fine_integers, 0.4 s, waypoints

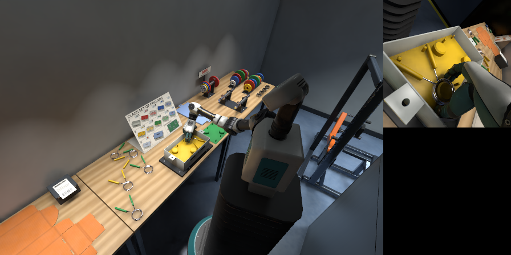R 446 -399 75, 6 1 -100, 2 100 1, 67, tips 15 6 125, 24 88 125, 6 88 125, -10 42 59, -22 40 54. Base. Camera 155 633 1099, 20 -73 -65, -95 -31 5
44589,-39850,7520,301,30862,220,6716,1497,564,12451,2423,8799,12541,624,8761,12538,-970,4154,5879,-2207,4049,5351,0,0,0

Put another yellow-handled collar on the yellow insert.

44999,-39397,13660,849,30924,273,4857,1499,1688,12447,2419,7549,12542,624,7506,12542,-969,4010,6630,-2090,3932,5955,5,-2,0
